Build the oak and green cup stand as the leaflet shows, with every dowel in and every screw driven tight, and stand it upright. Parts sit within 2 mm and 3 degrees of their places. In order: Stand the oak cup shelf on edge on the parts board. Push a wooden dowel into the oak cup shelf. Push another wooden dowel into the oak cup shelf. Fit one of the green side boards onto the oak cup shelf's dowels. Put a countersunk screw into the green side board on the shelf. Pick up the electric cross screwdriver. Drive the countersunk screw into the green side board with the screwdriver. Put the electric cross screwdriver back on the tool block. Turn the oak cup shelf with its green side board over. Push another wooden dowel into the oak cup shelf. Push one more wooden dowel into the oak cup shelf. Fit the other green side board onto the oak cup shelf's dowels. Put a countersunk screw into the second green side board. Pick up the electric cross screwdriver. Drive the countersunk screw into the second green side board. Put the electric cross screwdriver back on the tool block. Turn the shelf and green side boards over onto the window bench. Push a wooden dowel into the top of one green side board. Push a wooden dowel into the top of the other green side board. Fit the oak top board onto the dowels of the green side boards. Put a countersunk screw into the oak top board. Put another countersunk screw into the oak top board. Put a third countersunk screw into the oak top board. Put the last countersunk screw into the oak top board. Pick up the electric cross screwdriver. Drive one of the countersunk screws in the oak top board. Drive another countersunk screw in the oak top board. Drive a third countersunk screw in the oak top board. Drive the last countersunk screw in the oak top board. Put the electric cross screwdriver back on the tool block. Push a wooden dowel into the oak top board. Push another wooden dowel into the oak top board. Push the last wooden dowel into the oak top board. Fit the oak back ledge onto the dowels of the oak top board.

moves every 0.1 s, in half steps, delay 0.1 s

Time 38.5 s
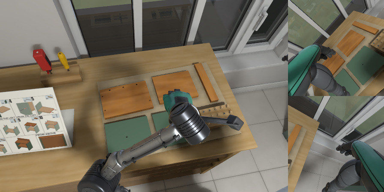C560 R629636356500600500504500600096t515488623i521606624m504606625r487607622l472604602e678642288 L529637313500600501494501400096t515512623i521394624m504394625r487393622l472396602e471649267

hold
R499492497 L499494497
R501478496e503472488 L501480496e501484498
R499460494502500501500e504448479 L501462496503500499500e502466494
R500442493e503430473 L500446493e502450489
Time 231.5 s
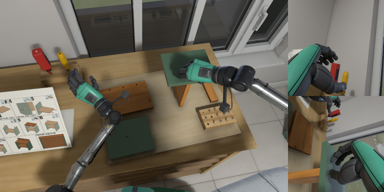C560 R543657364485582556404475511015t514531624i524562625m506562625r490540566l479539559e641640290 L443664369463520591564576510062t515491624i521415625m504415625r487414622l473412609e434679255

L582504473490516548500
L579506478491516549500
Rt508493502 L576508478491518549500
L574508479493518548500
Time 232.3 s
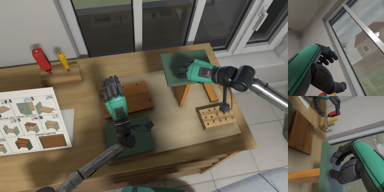C560 R543657364485582556404475511015t514532624i524562625m506562625r490540566l479539559e641640290 L476665357473510596502599490062t515491624i521415625m504415625r487414622l473412609e428670252

L575508480493518551500
L574508479491518549500e487470508
L574508479491516549500
L574508479491516549500
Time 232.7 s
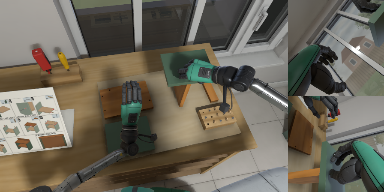C560 R543657364485582556404475511015t514532624i524562625m506562625r490540566l479539559e641640290 L492666352481507598466593487062t515491624i521415625m504415625r487414622l473412609e425666252

L574508479493518551500
L574508479494518549500
L574510482493518548500
L575512487494516549500
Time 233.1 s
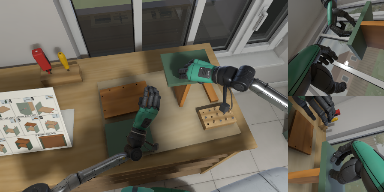C560 R543657364485582556404475511015t514532624i524562625m506562625r490540566l479539559e641640290 L508668348490507599435575488062t515491624i521415625m504415625r487414622l473412609e425663253

L577518496498514551500
L580524502501514549500
L582530511506514549500
L583534519511514548500e541538551
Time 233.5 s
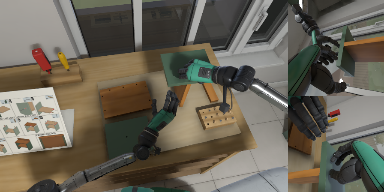C560 R543657364485582556404475511015t514532624i524562625m506562625r490540566l479539559e641640290 L524671346496506600412547494062t515491624i521415625m504415625r487414622l473412609e428669257

L585538527513514547500
L579538533512510544500
L571536537511506541500
L552528544508496532500
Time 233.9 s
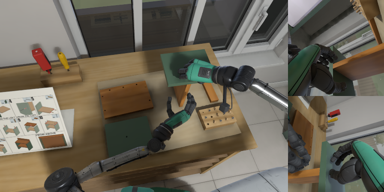C560 R543657364485582556404475511015t514532624i524562625m506562625r490540566l479539559e641640290 L541678350503497600401516504062t515491624i521415625m504415625r487414622l473412609e438677268

L532518550506484520500
L514510555501472510500
L504506553499468504500
L499502535499478502500
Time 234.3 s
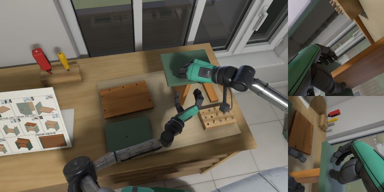C560 R543657364485582556404475511015t514532624i524562625m506562625r490540566l479539559e641640290 L549682360494493600400500494062t515491624i521415625m504415625r487414622l473412609e449682278

hold
hold
hold
hold
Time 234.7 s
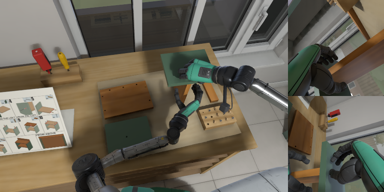C560 R543657364485582556404475511015t514532624i524562625m506562625r490540566l479539559e641640290 L548682364484493598401500484062t515491624i521415625m504415625r487414622l473412609e453684280

hold
L499502516t500497500i500503500m500502500r500502500l500503500
L496502531t500491500i500508500m500508500r500508500l500508500e504492512
L495500537t500487500i500512500m500512500r500512500l500512500e505492515
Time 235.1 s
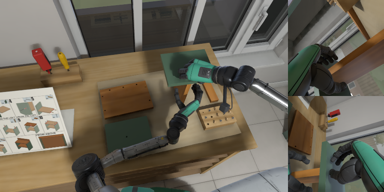C560 R543657364485582556404474511015t514532624i524562625m506562625r490540566l479539559e641640290 L548682364484493598401500484062t515491624i521415625m504415625r487414622l473412609e453683281

L496500536t500489500i500512500m500512500r500512500l499511500e506494513
L497502534t500498500i500502500m500501500r500506500l500505500e507496512
L497500534t501494499i500503500m500501500r500504500l500503500e508494510
L496500536t500498500m500503500e508494510
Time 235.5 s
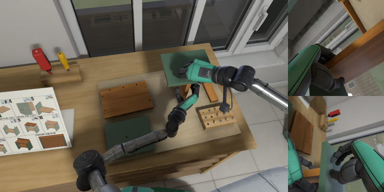C560 R543657364485582556404475511015t514532624i524562625m506562625r490540566l479539559e641640290 L547682371484493598401500484037t515479625i521428625m504427625r488427622l472425609e455682284

L495500533m500503500r500501500e508496510
Rt508492502 L497502522m500502500e504498508
Lt500498500i500501500m500501500e501500503
Lt500499500
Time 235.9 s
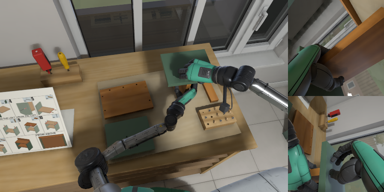C560 R543657364485582556404474511015t514532624i524562625m506562625r490540566l479539559e641640290 L547682377484493598401500484033t515477624i521429625m504429625r488429622l473427609e456681285

Lt500497500i500502500m500503500r500503500l500503500
Lt500495500i500504500m500505500r500505500l500505500
Li500504500m500505500r500505500l500505500
Lt500495500i500504500m500505500r500505500l500505500
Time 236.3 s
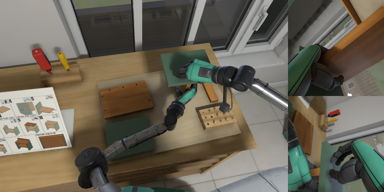C560 R543657364485582556404474511015t514532624i524562625m506562625r490540566l479539559e641640290 L547682377484493599401500484028t515474624i521432625m504432626r488432622l473430609e456681285

Lt500496500i500504500m500505500r500505500l500505500
Lt500496500i500504500m500505500r500505500l500505500
Lt499500500i500505500m500506500r500506500l500505500
Lt500501500i500505500m500506500r500506500l500505500
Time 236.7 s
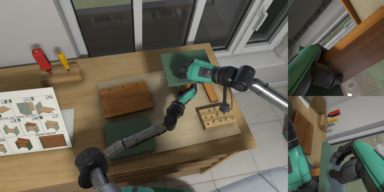C560 R543657364485582556404475511015t514531624i524562625m506562625r490540566l479539559e641640290 L547682377484493598401499484017t515469625i521437625m504438626r488438622l473436609e456681285

Li500505500m500500499r500501500l500505500
Ll500505500
Lt500493498i500501499m500503499r500502499
Lt501488497i500503498m500505499l500501500
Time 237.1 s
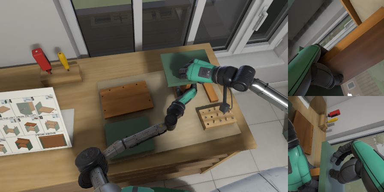C560 R543657364485582556404474511014t514532624i524562625m506562625r490540566l479539559e641640290 L547682377484493599401499484017t515471625i521441626m504439625r487440622l473442609e456681285

Rt508491502 Lt501486496i500505498m500506499l500501500
R502508504 Ll500502499
R502496504 L499502502
R508474505 Lr501503499l501502499
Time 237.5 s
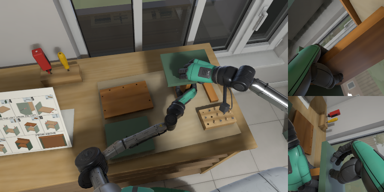C560 R543657364485582556404474511014t514532624i524562625m506562625r490540566l479539559e641640290 L547682377484493598401499484014t515469624i521441625m504441626r487441622l472442610e456681286

R514456504t505492501
R518442505t498500500e504470498
R517446504t494506499
R509466504t494507498
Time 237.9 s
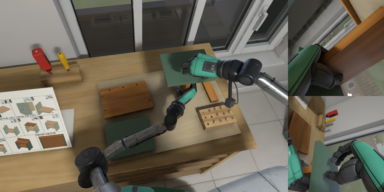C560 R545649365485582555404475511023t521524626i524562625m506562625r490540566l479539559e642637290 L547682377484493598401499484014t515470624i521441625m504441626r488441622l473442609e456681285

R503488502
hold
hold
hold
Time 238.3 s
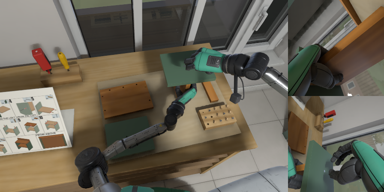C560 R547645366485582555404475511016t515531624i524562625m506562625r490540566l479539559e642635290 L547682377484493598401499484014t515470624i521441625m504441626r488441622l473442609e456681285

hold
R499502502
hold
hold
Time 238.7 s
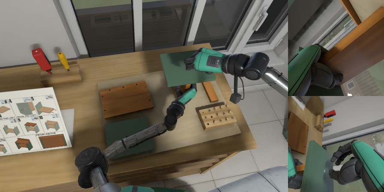C560 R547645366485582555404475511016t515531624i524562625m506562625r490540566l479539559e642635290 L547682377484493598401499484014t515470624i521441625m504441626r488441622l473442609e456681285

hold
hold
hold
Rt500499501i500503501m500501500
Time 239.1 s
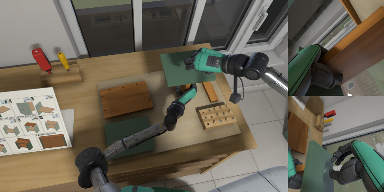C560 R547645366485582555404475511016t515531624i524562625m506562625r490540566l479539559e642635290 L547682377484493598401499484014t515470624i521441625m504441626r488441622l473442609e456681285

Rt499489502i500514503m500509501r499500504l500500502 Lm500505498r500502499l501500500
Rt499474502i499526503m500521503r499503529l502496514
Rt500464499i498536499m498535501r497530551l499512540
Rt501468497i497527497m498534499r496561548l494545546
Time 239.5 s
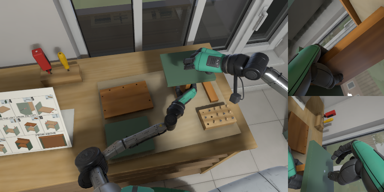C560 R547645366485582555404475511038t514520626i524576628m506571627r490539575l479537564e642635290 L547682377484493598401499484014t515470624i521441625m504441626r488441622l473442609e456681285

Ri498517496r497562525l491566527
Rm499511498r501537505l492553503
Rr501514498l499524494
Rl501508496
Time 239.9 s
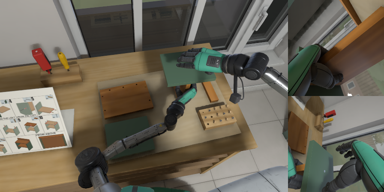C560 R547645366485582555404475511096t515489623i521605625m504605626r486602623l471596606e642635290 L547682377484493598401499484014t515470624i521441625m504441626r488441622l473442609e456681285

Rr500503499
hold
hold
hold
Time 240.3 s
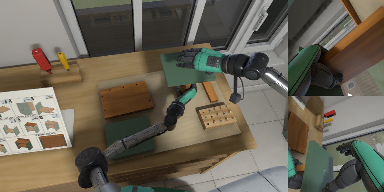C560 R547645366485582555404475511096t515488623i521605624m504607625r487607622l472604602e642635290 L547682377484493598401499484014t515470624i521441625m504441626r488441622l473442609e456681285

hold
hold
hold
Lt501488497m501506497r500501500
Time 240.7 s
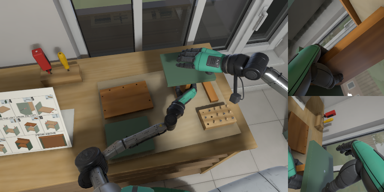C560 R547645366485582555404475511096t515488623i521605624m504607625r487607622l472604602e642635290 L547682377484493598401499484014t515470624i521441625m504441626r488441622l473442609e456681285

hold
hold
hold
hold
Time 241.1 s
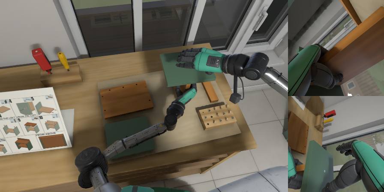C560 R547645366485582555404475511096t515488623i521605624m504607625r487607622l472604602e642635290 L547682377484493598401499484014t515470624i521441625m504442625r487441622l473442609e456681285

hold
hold
hold
hold
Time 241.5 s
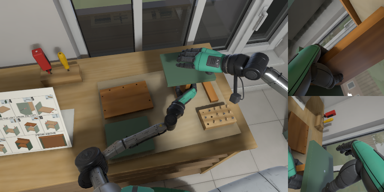C560 R547645366485582555404475511096t515488623i521605624m504607625r487607622l472604602e642635290 L547682377484493598401499484014t515470624i521441625m504442625r487441622l473442609e456681285

hold
hold
Li499504499r500502499l499500500
hold
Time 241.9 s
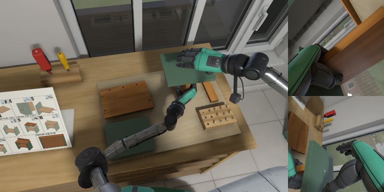C560 R547645366485582555404475511096t515488623i521605624m504607625r487607622l472604602e642635290 L547682377484493598401499484014t515470624i521441625m504442625r487441622l473442609e456681285

hold
hold
hold
hold
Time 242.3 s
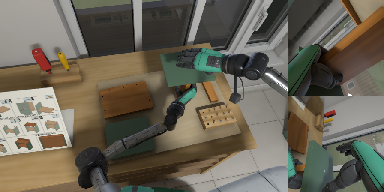C560 R547645366485582555404475511096t515488623i521605624m504607625r487607622l472604602e642635290 L547682377484493598401499484014t515470624i520441625m504442625r487441622l472442609e456681285

hold
hold
hold
hold
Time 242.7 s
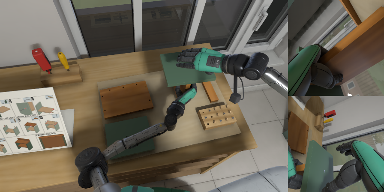C560 R547645366485582555404475511096t515488623i521605624m504607625r487607622l472604602e642635290 L547682377484493598401499484014t515470624i520441625m504442625r487441622l472442609e456681285

R506496499m500499500r500499500
R535476487t500505501i500494501m500494500r500494500l500496502 Lt503476492i500510497m500509496r500503499l500501500
R569452476t500511501i500489501m500488500r500488500l500491504 L499498502t505462482i499518492m500513493r501505498l501502499
R584444471499502502500t500512501i500488501m500488500r500488500 L500478500t507454475i499522489m501516492r501506498l501503499
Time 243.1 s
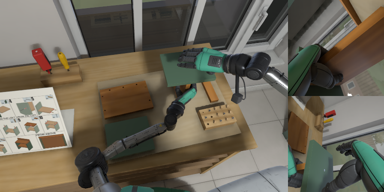C560 R549643365485582555404475511096t515489623i521604625m504605625r487605622l472603603e644634289 L547682377484493599401499484013t515470624i521441625m504442625r487441622l472442609e456681285

R580450476494502506500t500513500i500489500m500488500r500488500l500496502 L502456501501500498500
R568466485489504510500t500512500i500489500m500488500r500488500l500495503 L503438499503504492500i499523489m500516492l500501500
R559480491485508516500t500501500i500501500m500499500r500495500l500494503e529500471 L501438498503508485500t501457475i496526488m498517491
R550494497479510522500t500514500i500494500m500496500r500494500l500490502 L499442497503516473500t499457476
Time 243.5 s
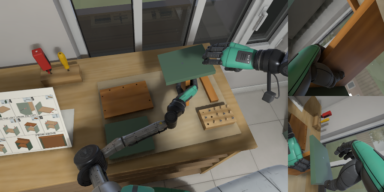C560 R564634361483583553405472513072t515503624i521590626m504591625r487591622l472596606e653634281 L547677378484494599401500484011t521467624i524440625m507442625r488444621l473444608e455679287

R544504502476512525500t500502500i500498500r500498500l500495501 L502446497504522462500
R540510505475512527500t500503500i500497500m500495500r500497500l500496500 L505456496501526451500t498458476i497528487l500501500
R539510506475512527500t500501500i500499500m500499500 L508464496499530447500
R539510506475512527500t501520497i500491499m500495499 L509474494494532448500
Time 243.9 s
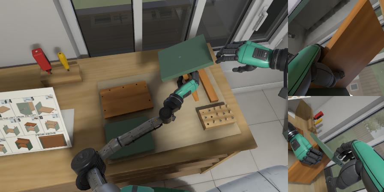C560 R574634360472587540413459527059t515511625i521585626m504585625r487584622l472586609e657636277 L548666377498495600404527499010t521466624i522439626m504443625r488445621l473444609e454682283

R539512506476512525500t499500500i500499500m500498500 L510478492490532450500t496458476i499529486r500501500l500501500
R540512505475512527500t499495500i500500499 L509480494488530449500t495459477i500529486r500502499
R540512505475512527500t499489501i500503500 L507480493486528448500
R540510505475512527500 L509482494485530450500t493459477r500502499l500501500
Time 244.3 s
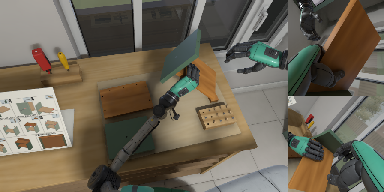C560 R582636362458586527425450542051t515516624i521582625m504582625r487583622l472585609e660640273 L550662377520500598422560516009t523466624i521439626m504445624r488447620l473445609e469698271

R539512506475512527500 L509482494485530450500
R537512505475512527500 L511484495482528450500t492458476
R536512504476512525500e511506483 L511484495479528452500
R537512503476512525500 L512486493475528455500t491458476l500501500e532504499
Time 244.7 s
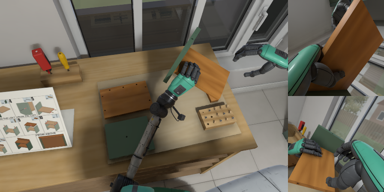C560 R590639363443581516439446558056t515511625i521583625m504583625r487583622l472585609e662644270 L553660376541501591453586520010t522466624i521439626m504445625r488448619l473446609e484704266

R534512503475512527500 L512488493471528457500e521500502
R529512503475512527500 L513490494467530459500e509498504
R525514502475512527500 L515492495464530460500e500496507
R522514500475512527500 L515494495463528461500e496498507
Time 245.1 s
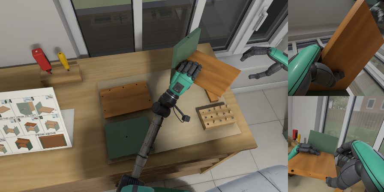C560 R596641364430571508455447572056t515511625i521583625m504583625r487583622l472585609e664645266 L556658374560504580486599506010t521467624i521440626m504445625r488448619l473447609e488704266

R520512499475512527500 L513492494464528464500t492457475i498526487m501514492r501503499e493496507
R518514498476512525500 L513496494461528468500
R518514498476512525500 L515498495459528468500
R516514498475512527500 L516502494457526471500i498525488m504515491
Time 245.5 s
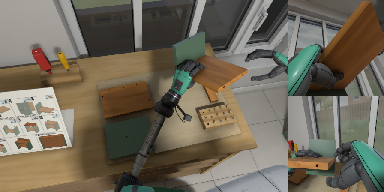C560 R600644364418557503472455585056t515511625i521583625m504583625r487583622l472585609e665648263 L560658373576506564511597479011t518468624i522441625m501445624r488447620l473447609e487703268

R516514498475512527500 L516502494454526475500i498523489
R516514498475512527500e505518482 L518504495451528480500
R517512497475512527500e502526482 L518508495450528482500
R516514498475512527500e499532483 L518510495450528482500
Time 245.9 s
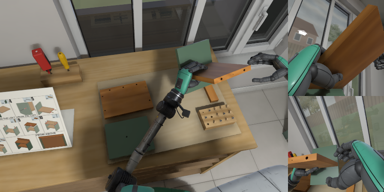C560 R604646364409540502487467594056t515511625i521583625m504583625r487583622l472585609e666650259 L564659372589509545520581444011t514469624i518442625m500445624r488446620l473447609e479700273

R516514498478512526500e499530480 L518510495449528483500
R515516495477512528500e500524481 L519512496448528485500
R515514495475512527500e502522479 L519514496449526486500t499455476m505516491r501506497
R516514498475512527500e499524480 L519522496449526490500
